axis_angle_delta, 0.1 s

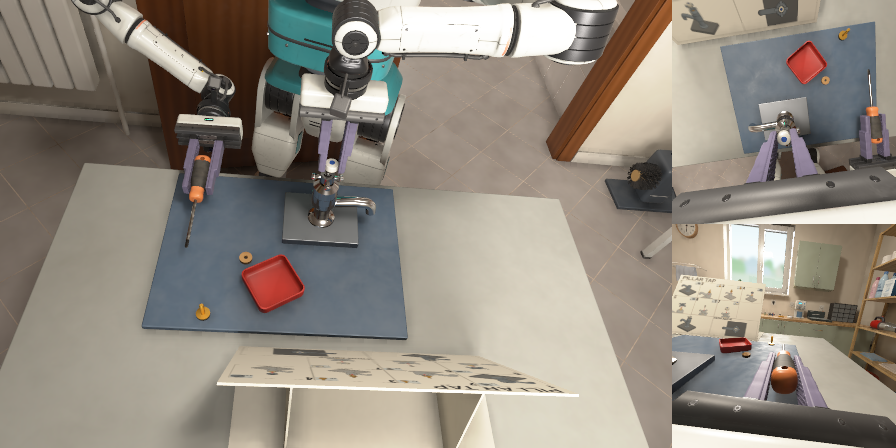R 453 -140 67, 96 27 -8, 26 -96 -5, 32. L 412 104 190, 0 0 -100, 28 -96 0, 23. Base. Camera 1007 203 811, -60 -7 -79, -28 95 12

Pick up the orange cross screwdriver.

right position: 1.8 0.4 2.9; rotation: 0.89 0.45 -0.04 18.5; gripper: 0.0
left position: 1.3 3.6 0.7; rotation: 0.07 0.57 0.82 0.2; gripper: 0.0
base: 0.0 0.0 0.0
